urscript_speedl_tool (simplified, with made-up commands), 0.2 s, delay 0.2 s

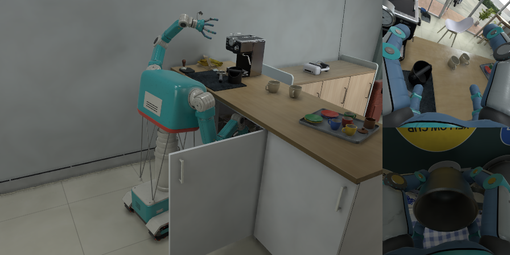R 414 1064 2085, 40 82 41, 17 -50 85, 61, tips 0 -38 123, 37 0 123, 0 37 123, -38 0 123. L 164 379 2370, 96 25 13, 27 -95 -19, 120, tips 0 67 123, 66 0 123, 0 -66 123, -67 0 123. Base. Camera 1618, 1 43 90, 100 -3 0

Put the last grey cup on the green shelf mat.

right: speedl(in_tool([0.000, 0.000, 0.000, 0.00, 0.00, 0.00]), a=5)
right: rq_move(161)
right: set_thumb([0.000, 0.000, 0.000])
right: set_index([0.000, 0.000, 0.000])
right: set_middle([0.000, 0.000, 0.000])
right: set_ring([0.000, 0.000, 0.000])
left: speedl(in_tool([0.000, 0.000, 0.000, 0.00, 0.00, 0.00]), a=5)
left: rq_move(13)
left: set_thumb([0.000, 0.000, 0.000])
left: set_index([0.000, 0.000, 0.000])
left: set_middle([0.000, 0.000, 0.000])
left: set_ring([0.000, 0.000, 0.000])
set_base([0.000, 0.000, 0.00])
